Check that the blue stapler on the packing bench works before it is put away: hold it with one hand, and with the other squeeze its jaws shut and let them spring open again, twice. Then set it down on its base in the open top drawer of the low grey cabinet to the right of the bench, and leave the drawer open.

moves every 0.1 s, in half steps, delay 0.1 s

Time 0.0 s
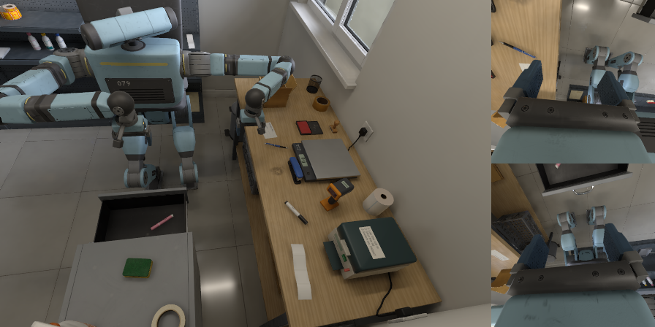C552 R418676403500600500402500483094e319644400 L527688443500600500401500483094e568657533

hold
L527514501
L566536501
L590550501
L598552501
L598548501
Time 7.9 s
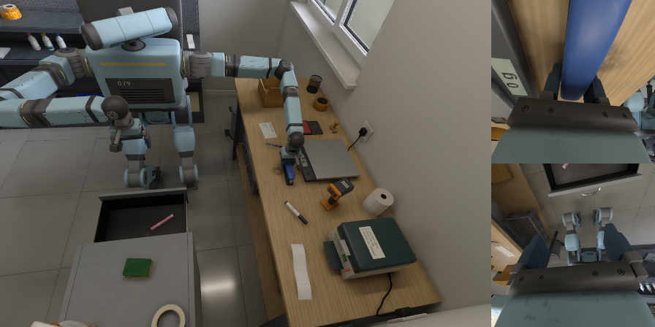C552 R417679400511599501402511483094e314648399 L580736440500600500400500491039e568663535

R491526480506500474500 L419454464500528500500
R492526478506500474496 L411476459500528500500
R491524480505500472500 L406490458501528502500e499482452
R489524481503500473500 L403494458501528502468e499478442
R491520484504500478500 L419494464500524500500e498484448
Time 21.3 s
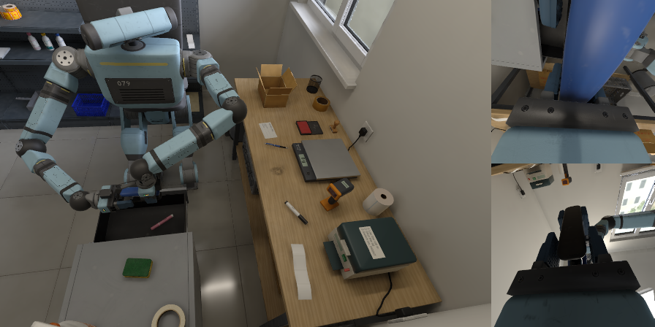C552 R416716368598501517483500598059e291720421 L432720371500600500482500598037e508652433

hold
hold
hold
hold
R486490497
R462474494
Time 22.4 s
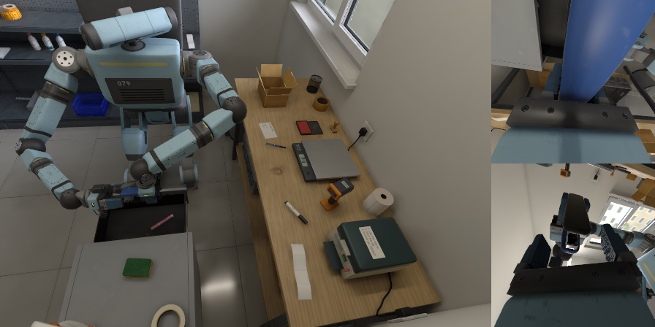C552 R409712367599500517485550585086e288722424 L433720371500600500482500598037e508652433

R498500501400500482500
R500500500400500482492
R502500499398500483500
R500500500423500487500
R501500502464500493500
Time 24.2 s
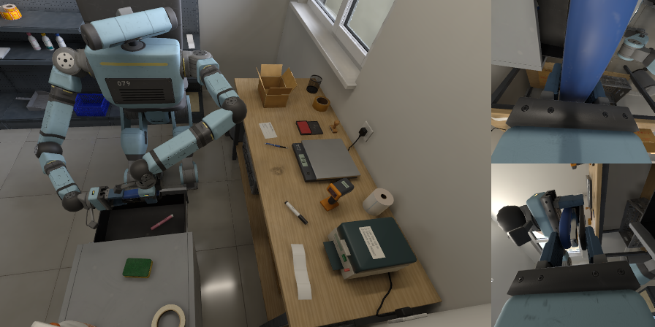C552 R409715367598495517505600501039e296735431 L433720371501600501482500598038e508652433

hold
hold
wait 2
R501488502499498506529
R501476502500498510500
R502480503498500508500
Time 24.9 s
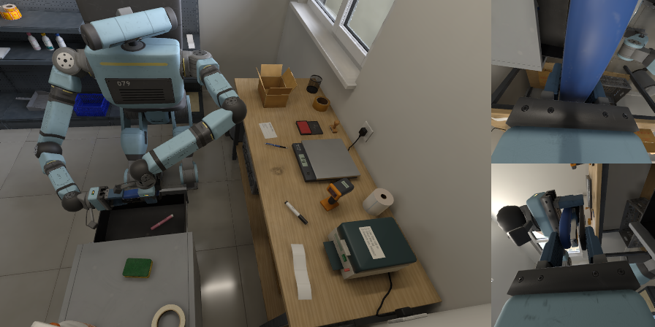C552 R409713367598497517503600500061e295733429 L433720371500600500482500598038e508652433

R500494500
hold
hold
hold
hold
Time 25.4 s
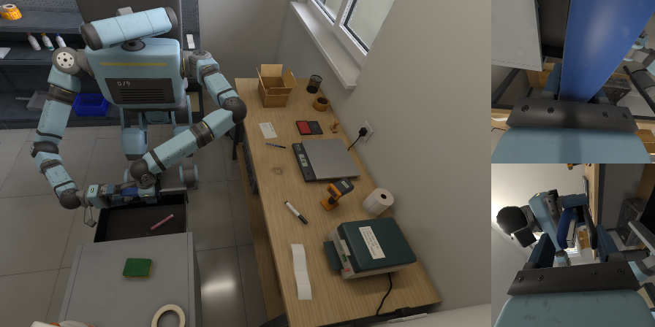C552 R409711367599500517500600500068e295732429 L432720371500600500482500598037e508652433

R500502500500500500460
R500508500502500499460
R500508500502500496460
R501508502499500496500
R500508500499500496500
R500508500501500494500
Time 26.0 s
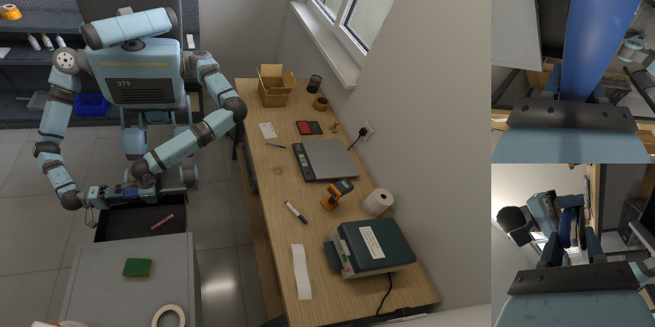C552 R409713367598498517502600500039e296734430 L433719371499600500482500598038e508652433

R500506500
hold
hold
R500488500498500504529
R500478500498500508532
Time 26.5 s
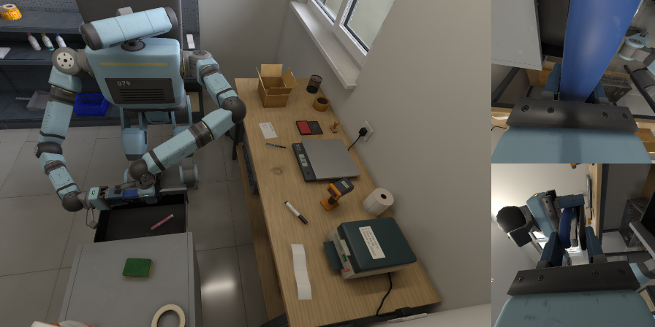C552 R409714367598495517505600501039e297735431 L433720371502600500482500598037e507651433

R501482502
R501494502499500503500
hold
R493500497500500500507
R462500494
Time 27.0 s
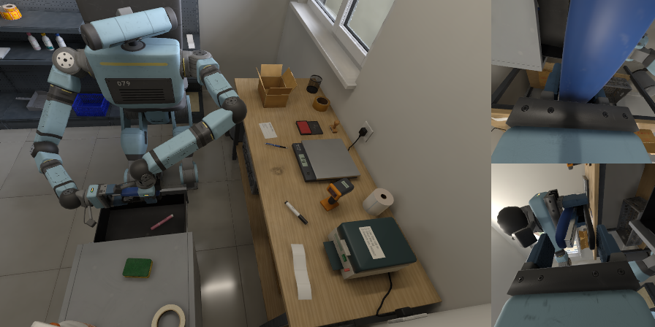C552 R409711367599500517500600500071e295732429 L432720371500600500482500598037e508652433

R426498491 L498502501
R410494496 L481520501
R410490506 L463542499
R412486517 L448562495e454530479
R416484526 L436576495
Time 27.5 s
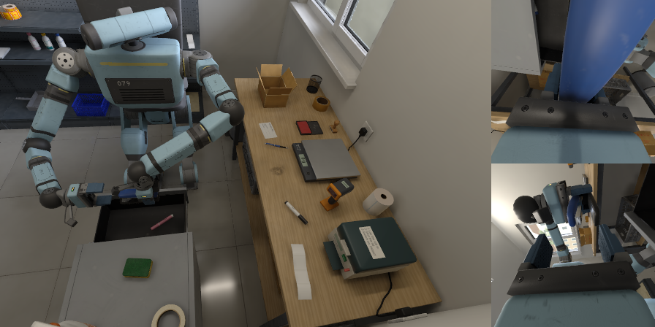C552 R391710366599500517500600500078e283731434 L429724371500600500482500598037e504655432

R417482531e430484536 L430580497
R417480531 L430582497
R417480531 L430582497
R423482529 L432584496e428554487
R454490517 L442588496e431554492
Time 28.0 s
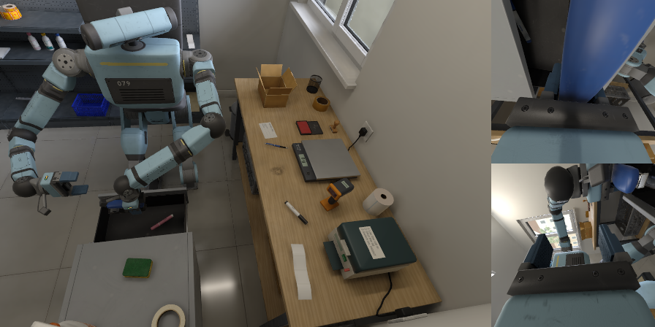C552 R368705374599500517500600500078e263727445 L410747370500600501482499598037e486668425

R485496506 L454594497e440562498
L474602498e455566505
R502500499 L492608498e466568511
L498608501e467568513
L501604502e467568515
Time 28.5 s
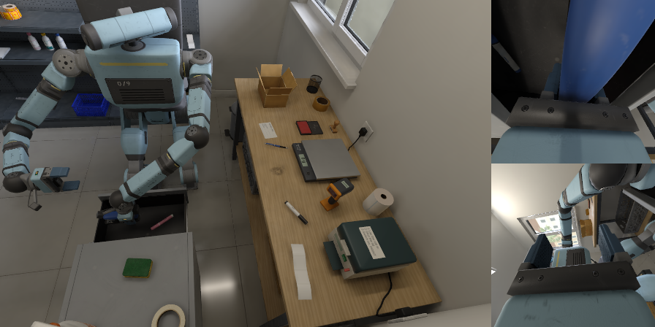C552 R361704376599500517500600500078e259726448 L400774369500600501482500598037e471686425

L503590501e468560517
L502574499
L500554500
L500536500
L502518499
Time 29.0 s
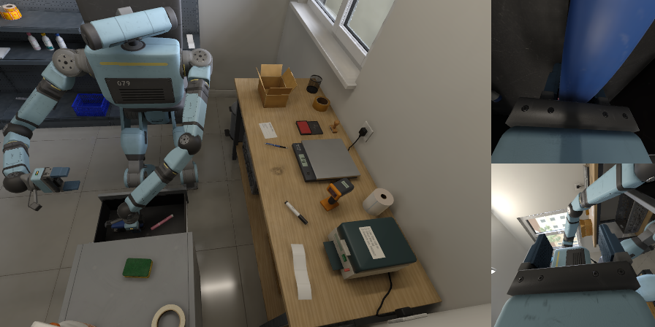C552 R361704376598500517500600500078e259726448 L400797369500600500482500598037e462702430

hold
hold
hold
hold
L501502502500500500510
L501498502500500500525
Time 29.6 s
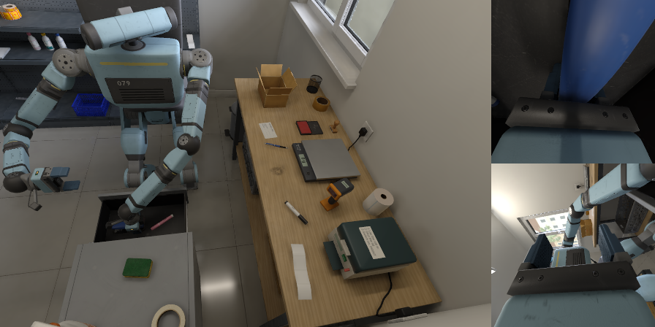C552 R361704376598500517500600500078e259726448 L400799369500600500482500598037e461703431

hold
hold
hold
L500496500
L500470500
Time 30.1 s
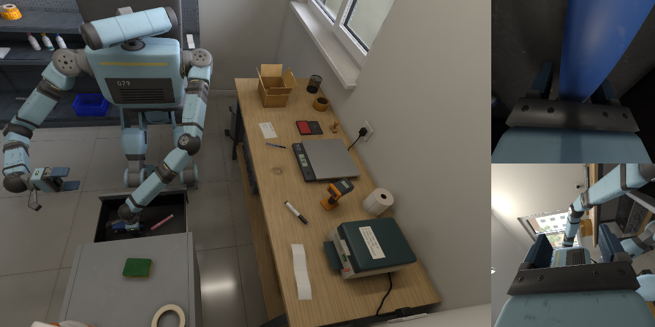C552 R361704376599500517500600500078e259726448 L400799369500600500482500598062e461703431

L500440500e527456483
L500416500e534438479
L502406499500500500503e538434481
L507402500e540434484
L513402501500500500517e544436489
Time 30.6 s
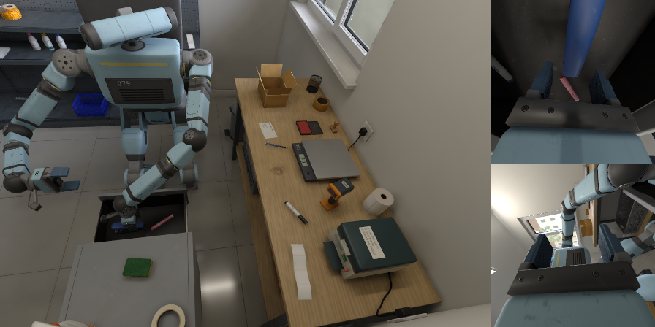C552 R361704376598500517500600500078e259726448 L400779369500600499482501598065e469690426

L522404504e549436493
L531408506502500499515e552440498
L538408506e556438503
L536416507e549442505
L522448504
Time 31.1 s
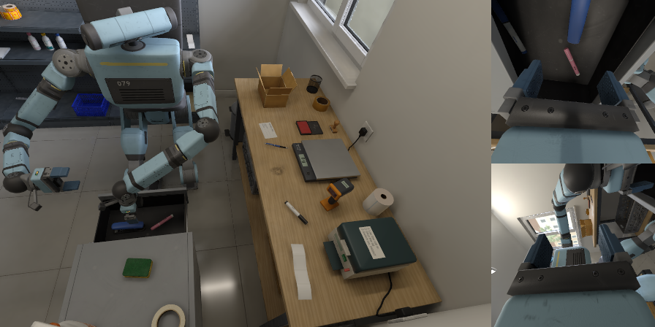C552 R361704376599500517500600500078e259726448 L408753371500600499482501598094e483673425

L507484500
hold
hold
hold
hold
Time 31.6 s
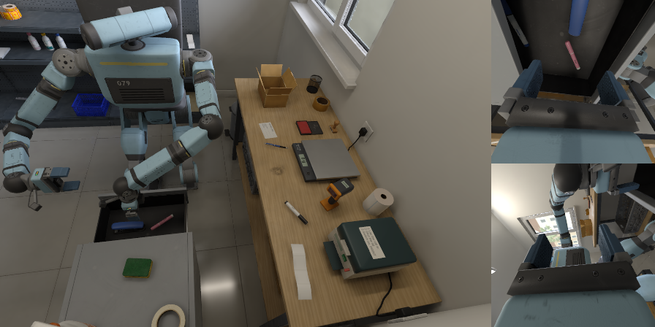C552 R361704376598500517500600500078e259726448 L410749371501600500482500598094e486668425

hold
hold
hold
hold
hold
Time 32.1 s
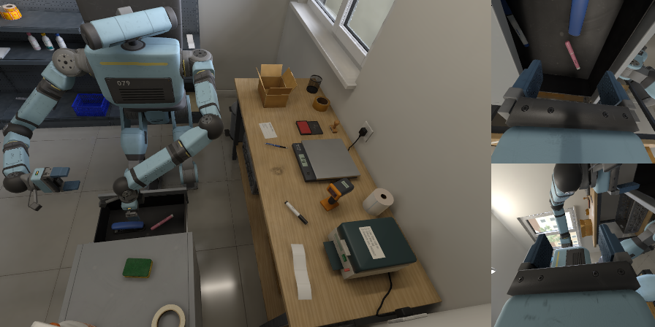C552 R361704376598500517500600500078e259726448 L410749371501600500482500598094e486668425

hold
hold
hold
hold
hold
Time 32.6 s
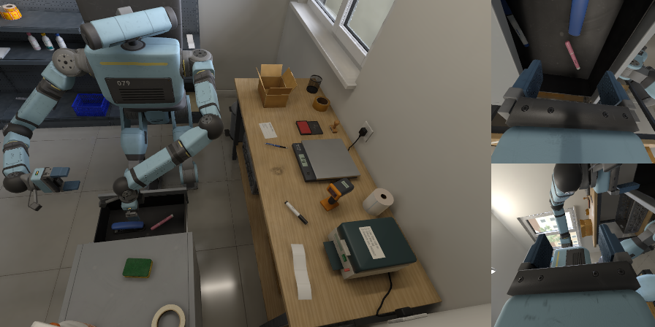C552 R361704376598500517500600500078e259726448 L410749371501600500482500598094e486668425

done
